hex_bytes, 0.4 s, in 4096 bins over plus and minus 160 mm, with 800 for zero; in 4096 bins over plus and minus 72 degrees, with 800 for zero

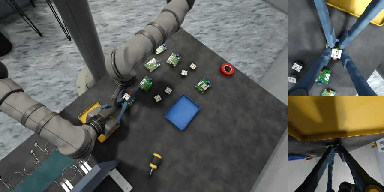R -57 633 206, 45 57 68, -83 -1 56, 9. L -37 628 242, 1 100 0, -84 0 55, 24. Camera 662, 5 93 36, 100 -6 0

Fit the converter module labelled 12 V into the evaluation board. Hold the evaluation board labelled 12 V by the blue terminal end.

800800800800800800FFF8078018347FE7FF7F8E2C
